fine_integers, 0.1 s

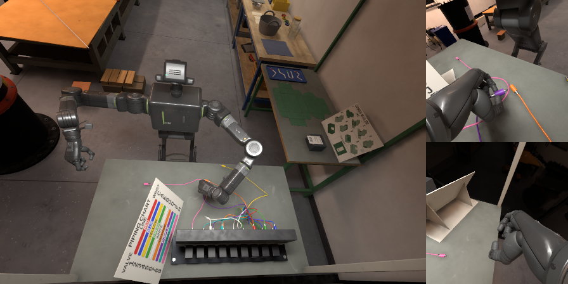R 374 -372 1163, 7 36 -93, 98 -17 0, 15, tips 17 26 106, 17 68 108, 7 43 74, -10 40 66, -22 39 60. L 360 213 901, -31 18 -93, 49 87 0, 2, tips 19 -34 106, 18 -58 108, 7 -45 62, -10 -43 56, -22 -42 51. Base. Camera 822 65 2057, -56 14 -81, 3 99 15
37444,-37198,116264,-22046,-18503,-4174,1451,1702,2610,10621,1730,6803,10797,666,4319,7379,-1004,4050,6646,-2158,3870,5977,35967,21263,90149,-6974,-26935,-1317,213,1863,-3403,10579,1839,-5756,10768,678,-4476,6240,-991,-4289,5560,-2166,-4153,5087,0,0,0

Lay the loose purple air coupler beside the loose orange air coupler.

37437,-37179,116262,-22041,-18509,-4183,1476,1697,2605,10621,1737,6856,10766,668,4356,7314,-1009,4057,6592,-2135,3863,5975,36005,21291,87396,-7100,-26921,-1343,12,1766,-3852,10280,1939,-5057,10370,680,-4481,6237,-1022,-4234,5577,-2094,-4065,5157,2,0,0
